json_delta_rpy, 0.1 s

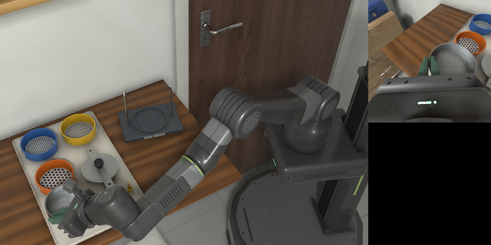R 841 324 94, 74 -33 -59, -41 -91 0, 6. Base. Camera 596 1022 1140, -8 -68 -73, -99 13 -1

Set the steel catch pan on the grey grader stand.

{"arm": {"position": {"x": -4.0, "y": -6.1, "z": 2.6}, "rotation": {"roll": 0.0, "pitch": 0.1, "yaw": -0.2}, "grip": 0.00}}
